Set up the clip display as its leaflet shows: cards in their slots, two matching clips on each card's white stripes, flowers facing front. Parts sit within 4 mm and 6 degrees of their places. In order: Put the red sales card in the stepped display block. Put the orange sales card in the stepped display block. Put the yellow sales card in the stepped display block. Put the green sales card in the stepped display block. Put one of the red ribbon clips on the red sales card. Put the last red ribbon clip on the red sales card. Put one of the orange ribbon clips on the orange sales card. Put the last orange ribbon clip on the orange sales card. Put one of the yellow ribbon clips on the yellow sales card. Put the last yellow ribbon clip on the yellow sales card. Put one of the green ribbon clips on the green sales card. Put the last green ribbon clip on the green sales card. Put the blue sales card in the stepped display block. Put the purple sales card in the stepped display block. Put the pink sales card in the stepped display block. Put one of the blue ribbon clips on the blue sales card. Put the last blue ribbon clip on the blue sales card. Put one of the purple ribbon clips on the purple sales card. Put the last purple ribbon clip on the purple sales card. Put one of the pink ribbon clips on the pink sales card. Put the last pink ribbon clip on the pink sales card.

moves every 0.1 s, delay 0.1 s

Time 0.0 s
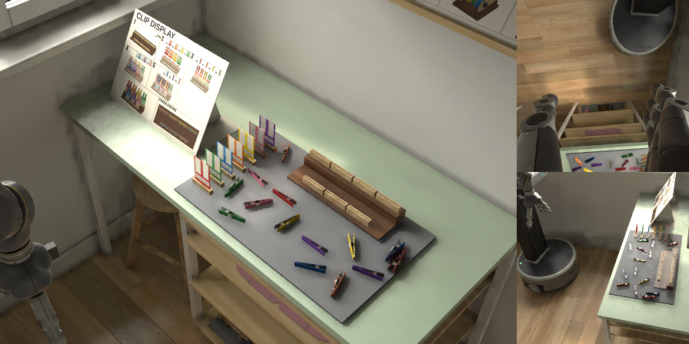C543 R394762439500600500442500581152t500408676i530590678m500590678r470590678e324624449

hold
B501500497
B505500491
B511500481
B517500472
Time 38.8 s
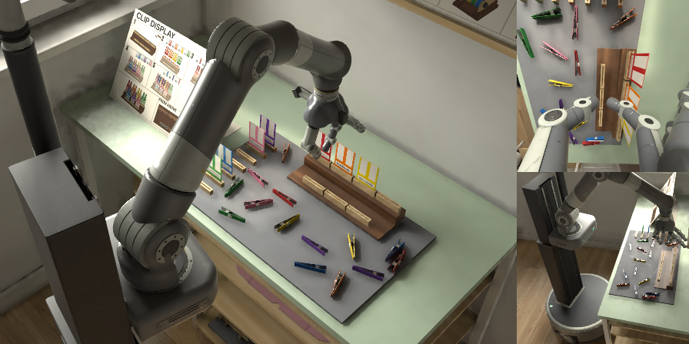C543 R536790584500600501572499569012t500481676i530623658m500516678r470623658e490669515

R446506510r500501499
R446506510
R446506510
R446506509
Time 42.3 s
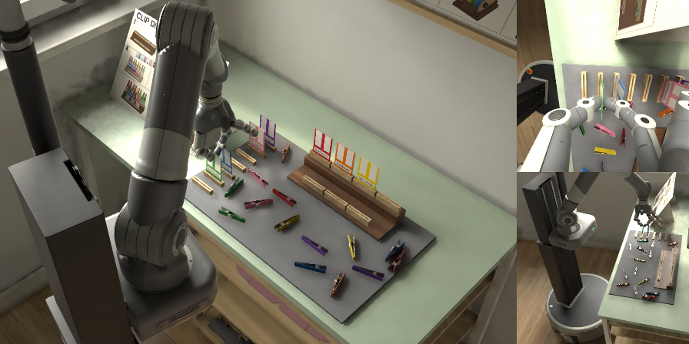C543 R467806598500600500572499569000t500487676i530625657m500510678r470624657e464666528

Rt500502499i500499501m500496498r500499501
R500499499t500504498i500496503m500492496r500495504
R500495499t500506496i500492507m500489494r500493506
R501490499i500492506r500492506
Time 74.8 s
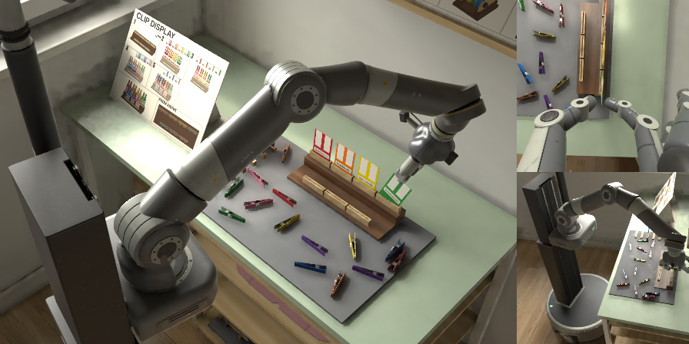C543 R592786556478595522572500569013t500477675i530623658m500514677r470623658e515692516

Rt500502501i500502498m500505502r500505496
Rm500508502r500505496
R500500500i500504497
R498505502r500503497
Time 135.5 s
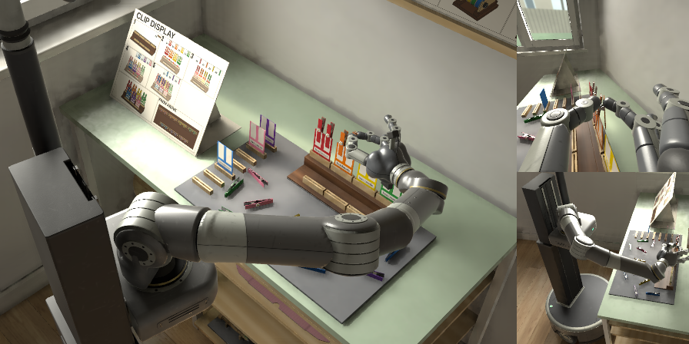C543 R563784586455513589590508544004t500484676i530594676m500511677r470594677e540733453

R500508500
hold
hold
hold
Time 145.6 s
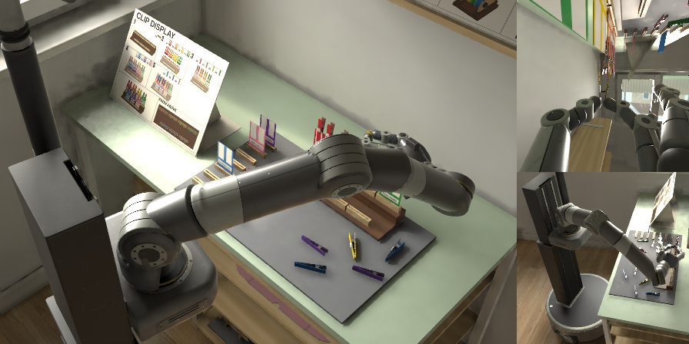C543 R571775577449513585414493450002t500485675i530595676m500511677r470594677e535708480

hold
Ri500501500r500501500
Ri500501500
R500501500
R500505500
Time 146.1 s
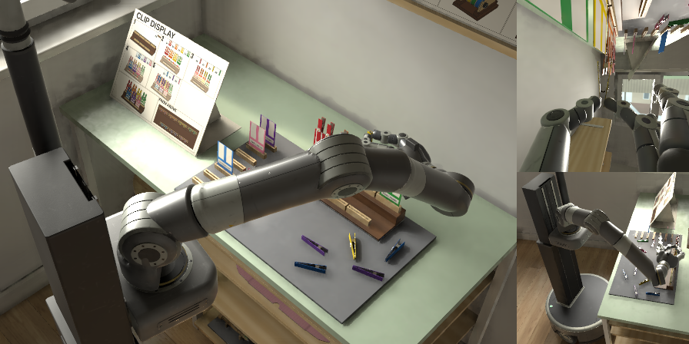C543 R571775577449513585414493450004t500485675i530595677m500511677r470594677e535708480

R500511500
R500517500
R500520500
R500520500
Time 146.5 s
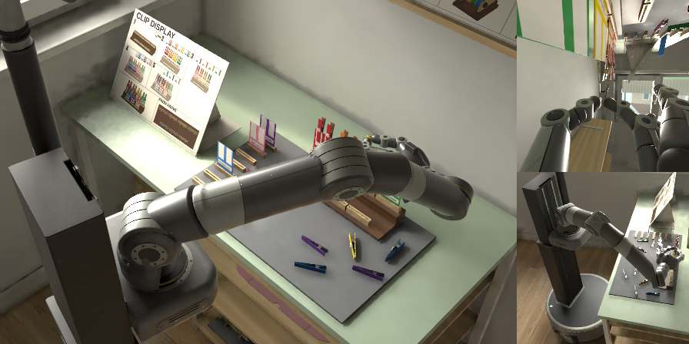C543 R571780577449513585414493450004t500485675i530595677m500511677r470594677e536711480

R500516500
R500511500
R500507500
hold
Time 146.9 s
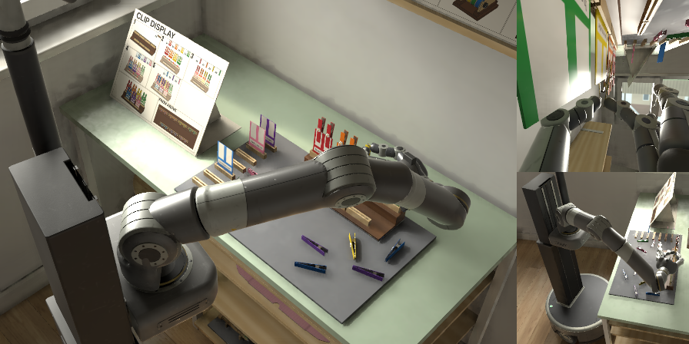C543 R571787577449513585414493450004t500485675i530594677m500511677r470594677e538716481

hold
hold
hold
Rt500506498m500491497
Rt500502499m500497499
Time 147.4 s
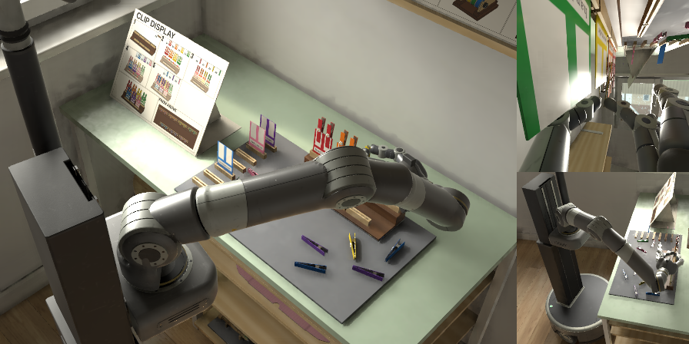C543 R571788577449513585414493450004t500485675i530594677m500511677r470594677e538717481

Rt500499500m500501500
Rt500498500m500502500
Rt500498500m500501499
Rt500497499i500502499m500503499r500502499
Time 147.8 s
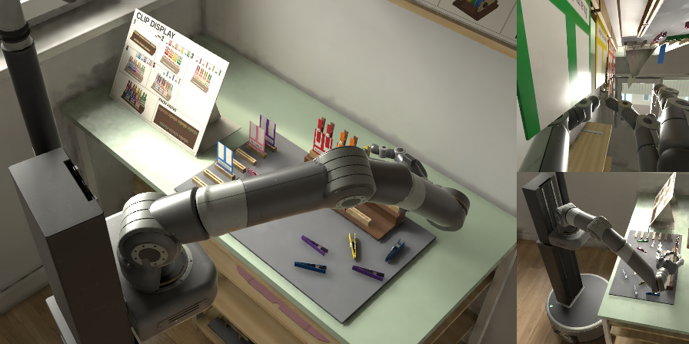C543 R571788577449513585414493450010t500482676i530594677m500515678r470594677e538717481

Rt500493500i500516491m500507500r500516492
R500500499t500494500i500519489r500520489
R501497497t500496500i500519488r500519489
R503493495t500499500i500515489r500514490
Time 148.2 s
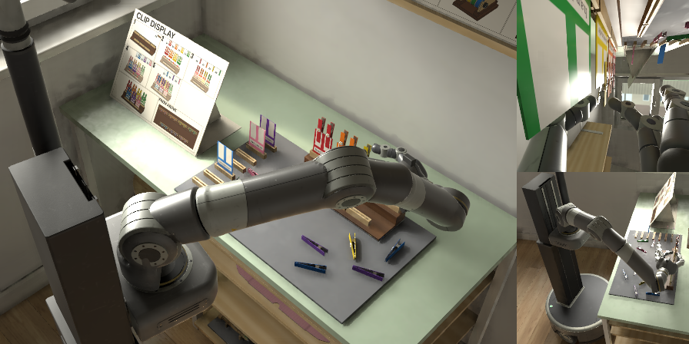C543 R571788577449513585414493450021t500476676i530607670m500521678r470607671e538717481

R503486493499500500500i500511491r500511491
R502482492496500499500i500508494r500508493e495483494
R499486490490500498500
R496496487483500497500
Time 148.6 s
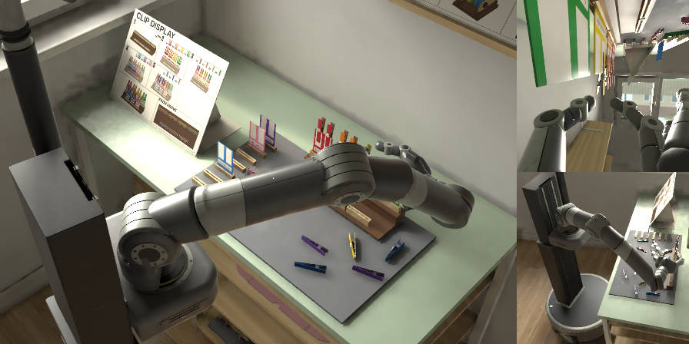C543 R572782574450516585414492450024t500475676i530623658m500522678r470622659e537712479

R494504487480500496500
R493509486479500495500
R493511485478501495500
R493512485477502495500
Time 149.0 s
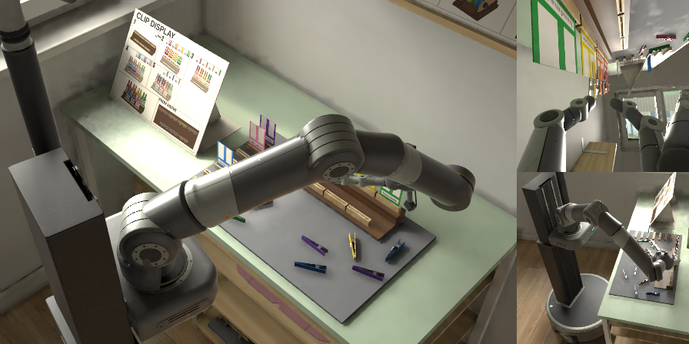C543 R570784568452541577413484454024t500475676i530624657m500522678r470624657e529697483

R493514486477502495500
R493516486478502494500
R493518486478503493500
R493519486478503493500
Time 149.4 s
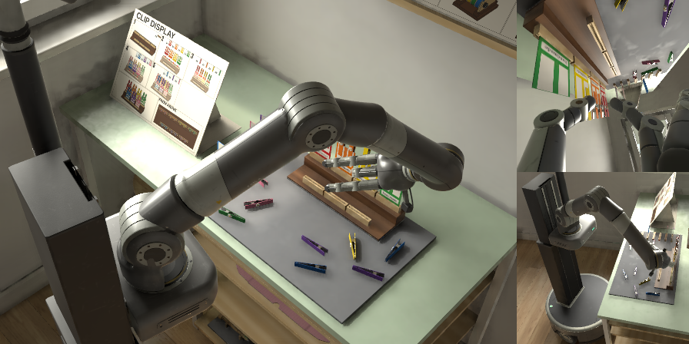C543 R567791561459568561409477465024t500475676i530624657m500522678r470624657e520686491

R493519487478504493500
R493520486478504493500
R492520486479504492500
R492520487479505491500e479491525
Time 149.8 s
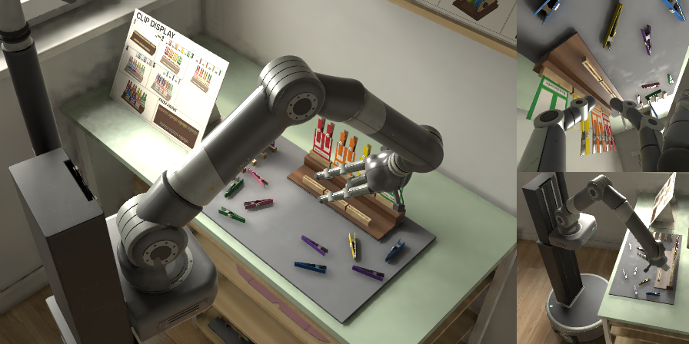C543 R564800554470588537405476478024t500475676i530624657m500522678r470624657e511679502

R493519488480505491500
R493518489482504492500
R494517491484504493500e476504538
R495514492487503493500e472508546
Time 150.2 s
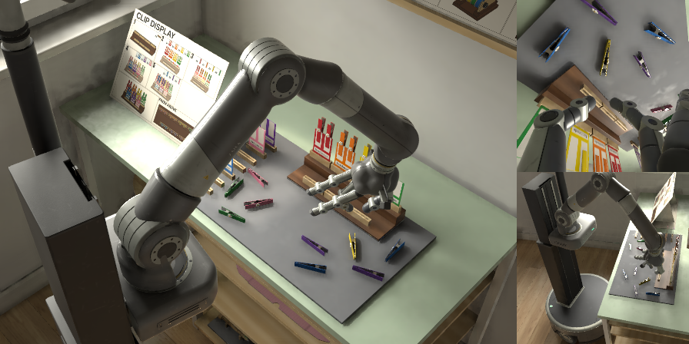C543 R561809548483598513402484491024t500475676i530624657m500522678r470624657e503677512

R495512494489503494500e470512547
R496511493489503494500e470516546
R496512493490502494500e471519543
R496510495491502494500e472520538
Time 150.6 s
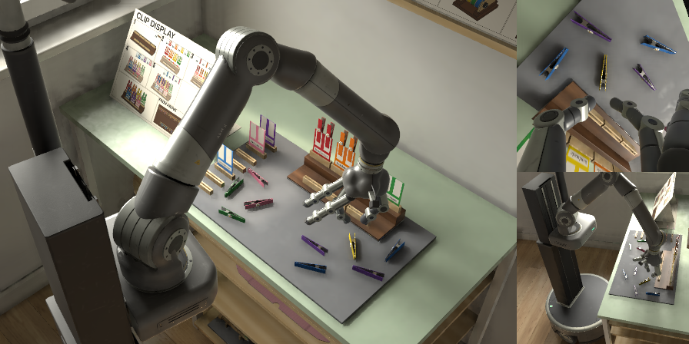C543 R560814544492600496400492498024t500475676i530624657m500522678r470624657e491682532

R497507496493502496500e480516526
Re490509513
R500501498
hold
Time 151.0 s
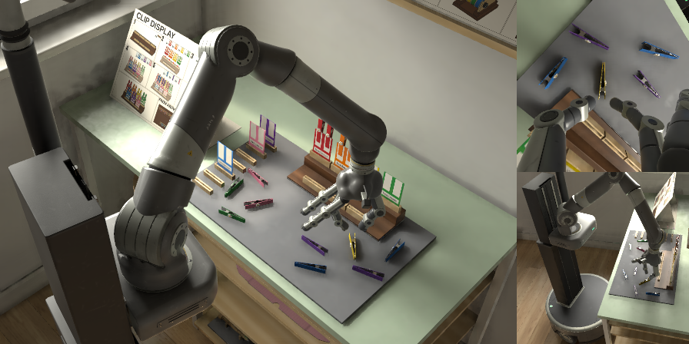C543 R559817542498599487400498501024t500475676i530624657m500522678r470624657e483688543

hold
R500504500499500500500
R500508500e497509508
R500512500e496513512
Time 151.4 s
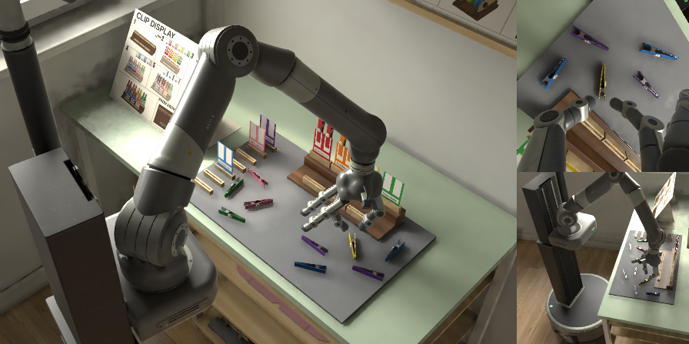C543 R559818542498599486400498501024t500475676i530624657m500522678r470624657e483689544

R499514499e496515513
R499514499500500499500e497514511
R500512499e498512509
R500508499e498510507
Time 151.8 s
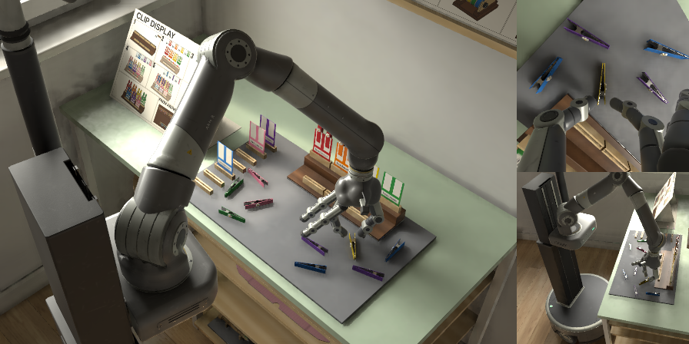C543 R558824542498599486400498501024t500475676i530624657m500522678r470624657e482695549

R500504500e498507505
R500502500e498504503
hold
hold
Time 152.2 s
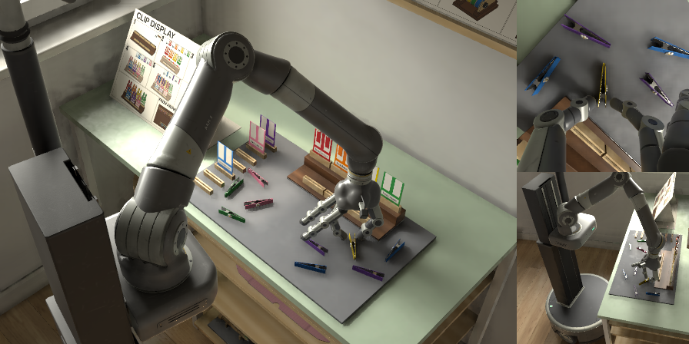C543 R559826541499599486400499501023t500476676i530624657m500522678r470624657e481698551

hold
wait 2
Rt500504500m500496500
Re497506505
Rt500504500m500496500
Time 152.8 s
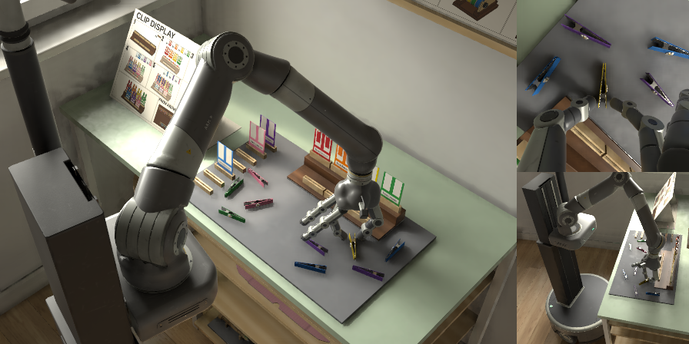C543 R559826541499599486400499501022t500476676i530624657m500522678r470624657e480698551

Rt500505500m500496500e497507505
R499501500m500496500
Rt500505500m500496500e496508506
Rt500505500m500495500
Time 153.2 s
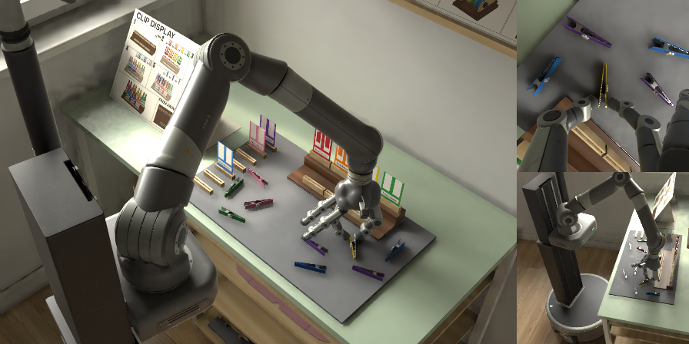C543 R559826541499599486400499501014t500480676i530624657m500517678r470624657e479700553

Rt500501500m500499500e497507505
R499500500t500508497i500498501m500488495r500497503
R499497500t500516493i500495505m500477489r500493506
R500491500501499501500t500521490i500493506m500470484
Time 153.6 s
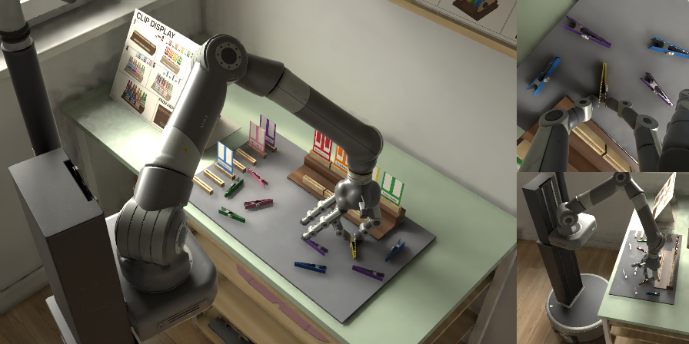C543 R559826541499599486400499501010t500481676i530624658m500515678r470624658e477703555

R501484501502499502500i500492506m500473486r500492506
R503479504505498504500t500517492i500492506m500476488r500492506
R505475507509497506500t500514494i500492506m500480491r500492506
R507474508514496508500t500516493i500492505m500477489r500492505
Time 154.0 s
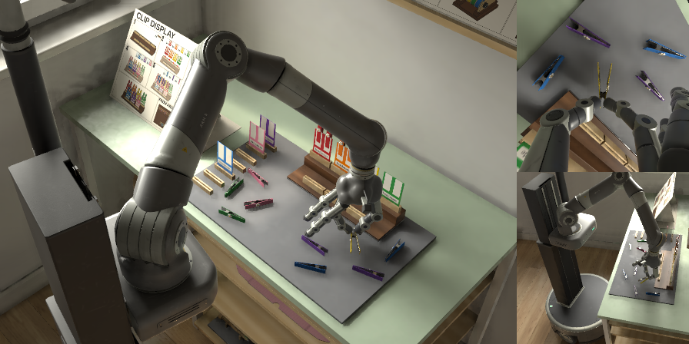C543 R559819543496599490400496499003t500485675i530614665m500511676r470614665e478698552

R509474510518495510500t500518492i500492505m500475487r500492505
R510474512519495511500t500519492i500492505m500473486r500493504
R510474512520495510500i500492505r500493504
R509474512521495509500i500493504r500494503
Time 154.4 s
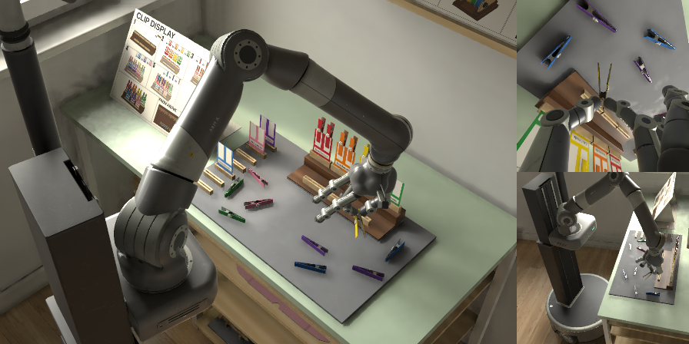C543 R562808547483598513402484490003t500485675i530605671m500511676r470605672e490689539

R510474512521495509500i500496502r500495502e533493464
R510475513521495509500e533497465
R510475513522495508500t500518491i500498500r500496502e530502469
R509475512522496508500
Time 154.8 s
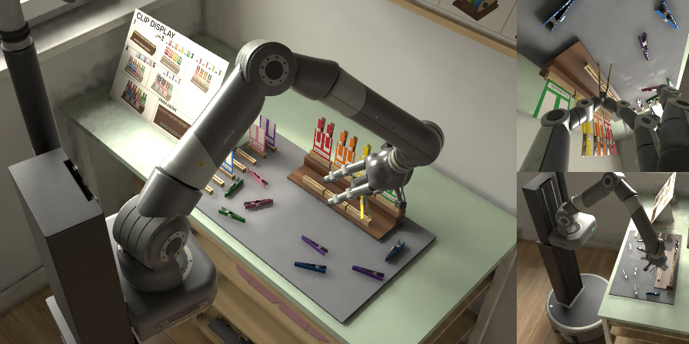C543 R566796554469587539406477476003t500485675i530599675m500511676r470598675e503685525

R509476512522496507500i500497501r500497501
R509476513523496507500
R509476513523497507500
R509477513523498506500
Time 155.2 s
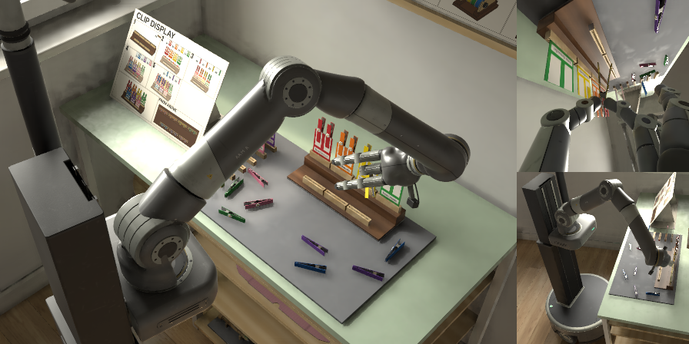C543 R570785560457566562410477462003t500485675i530596676m500511676r470594676e514689513

R509476514523498506500
R508477514523499505500
R508479513523500505500
R507485512521500505500
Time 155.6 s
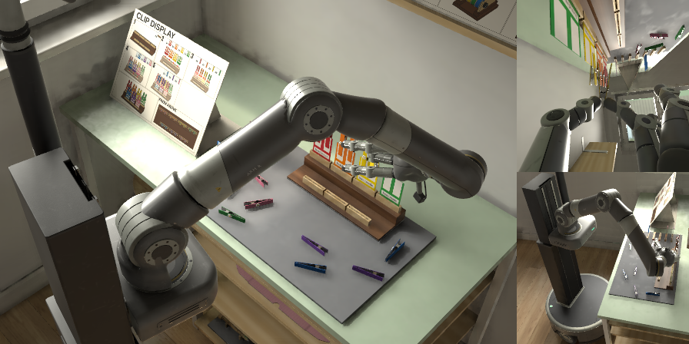C543 R574774566451539578413485453003t500485675i530595676m500511676r470594676e523695504

R506494510517500504500
R504507507512500503500
R502516504507501502500t500516492i500499500m500476488
R501517501503501501500t500513494m500480491r500499501
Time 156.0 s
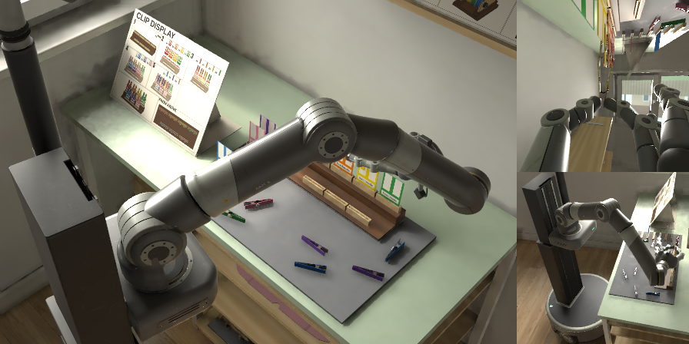C543 R576770570449516584414492449003t500485675i530595676m500511676r470594676e530704499

R500511501t500508496i500498501m500488495r500498501
R499506500t500507497m500489496r500499501
R499503500t500508497
R500501500i500501500r500501500
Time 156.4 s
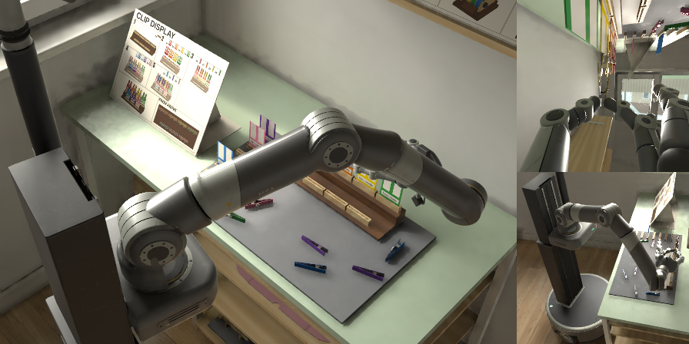C543 R576775571449513585414493450004t500484675i530593677m500511677r470593677e532709499

hold
hold
R500505500
R500510500
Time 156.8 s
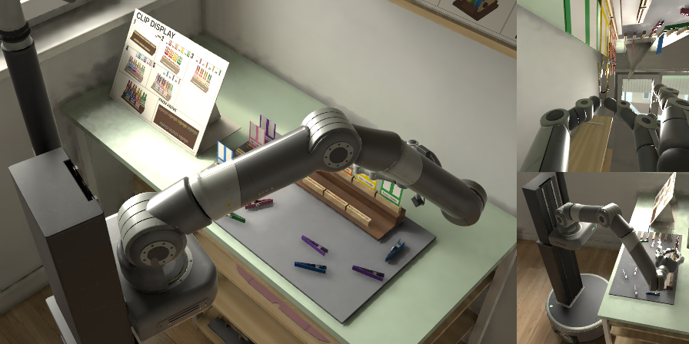C543 R576776571450514585414493450004t500484675i530595677m500512677r470594677e532709499

R500516500
R500520500
R500521500
R500517500
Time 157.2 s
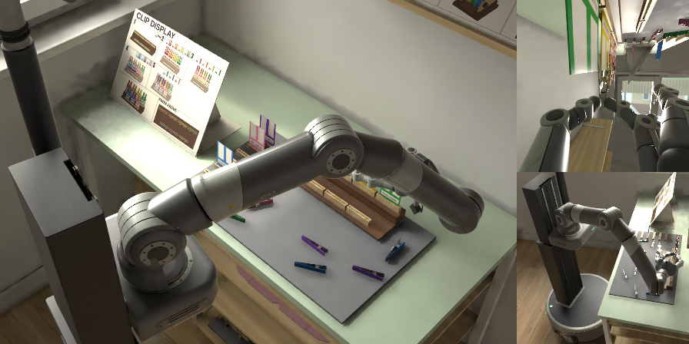C543 R576783571449513585414493450004t500484675i530595677m500512677r470594677e534713500

R500512500
R500507500
hold
R500501500
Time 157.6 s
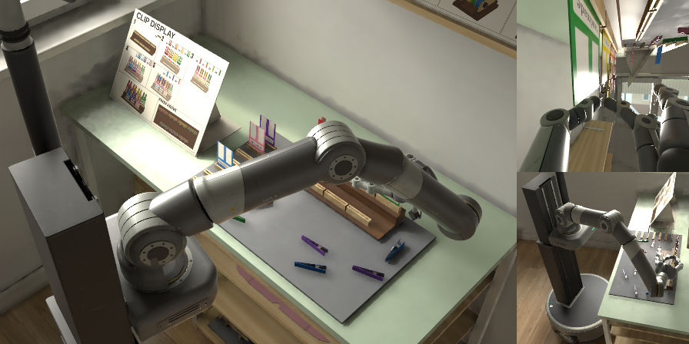C543 R576788571449513585414493450004t500484675i530595677m500512677r470594677e535718500

hold
hold
Rt500506498m500491497
Rt500502499m500497499
Rt500499500m500501500
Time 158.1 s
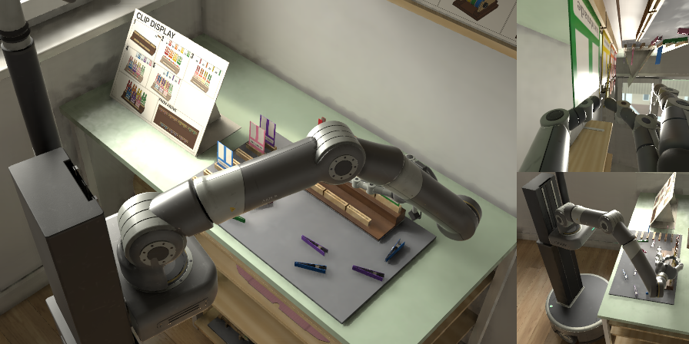C543 R576788571450514585414493450005t500484675i530595677m500512677r470594677e535718500

Rt500498500m500501500
Rt500498499m500501499
Rt500497499m500503499
Rt500493500i500515492m500508500r500515492
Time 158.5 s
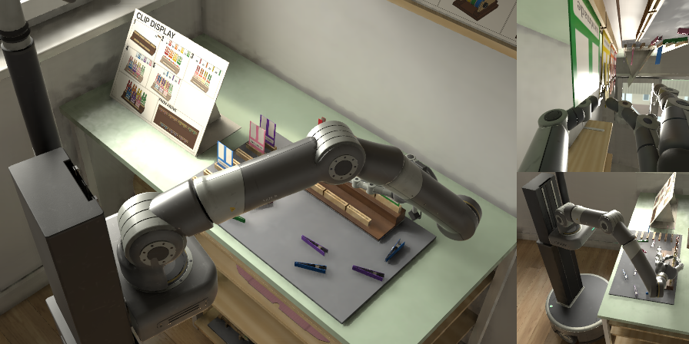C543 R577788571450514585414493450011t500481675i530595677m500515678r470594677e535718500

R500499499t500495500i500520488r500517491
R501498498i500521487r500517490
R501496497t500499500i500516489r500514490
R501490496500500499500i500511492r500511491
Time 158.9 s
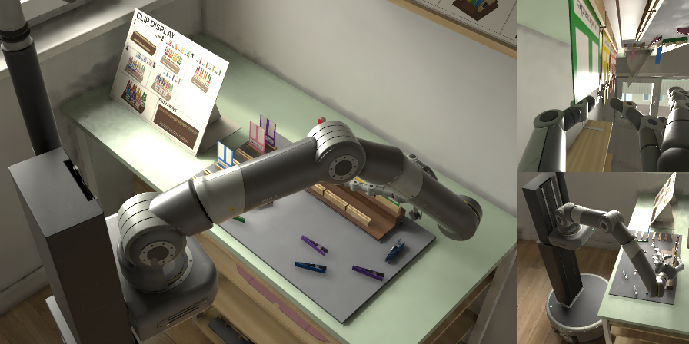C543 R577788570450514585414493450024t500476675i530616664m500522678r470612667e535717500

R498484495499500498500i500506495r500510492
R489481495496500495500i500503497r500507494
R478481496493500491500
R465488498490499488500i500502498
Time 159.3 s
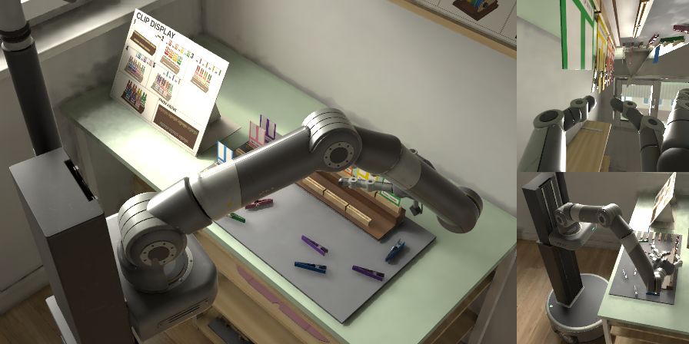C543 R574781568451520585413496451024t500476675i530623659m500523678r470624658e532709499

R456499498487498485500i500504496r500502498
R452509499485497484500
R451515499484496483500
R451518499484496483500
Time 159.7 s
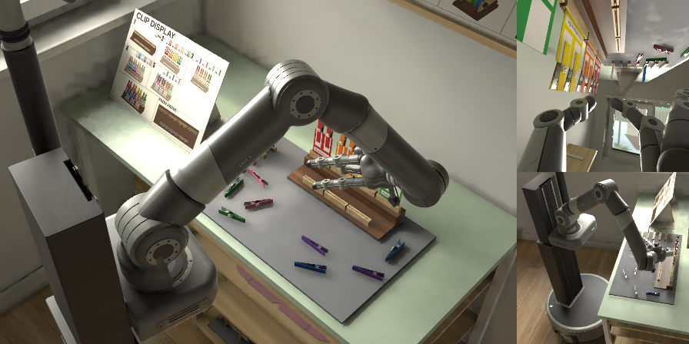C543 R555783568457546578414506449024t500476675i530622660m500523678r470622659e515686506

R451518499484496484500i500503497
R450519499484496484500
R450519499483495484500i500504496
R451519499483495485500
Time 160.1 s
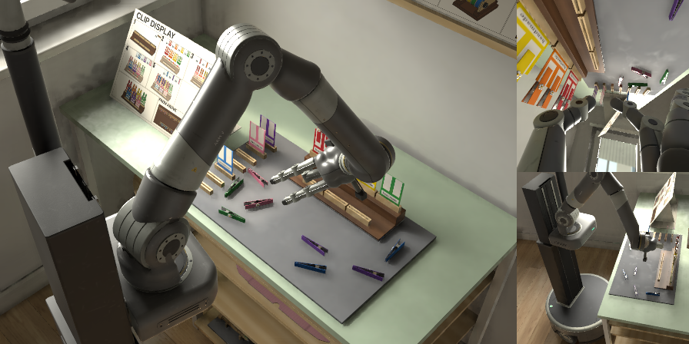C543 R533792567468572562420514442024t500476675i530621660m500523678r470622659e493670513

R451519500483495486500
R453519500483494486500
R454518500483494487500e460488500
R458517500485495488500
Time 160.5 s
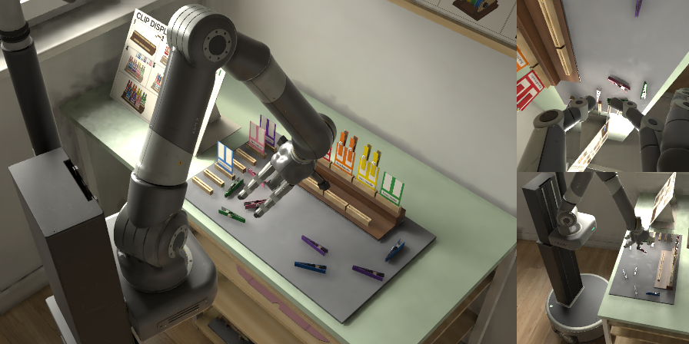C543 R512801566481590540428515432024t500476675i530621660m500523678r470622659e472661514

R463515501486495490500
R465515501487495491500
R466515501487496491500
R468514500488496492500
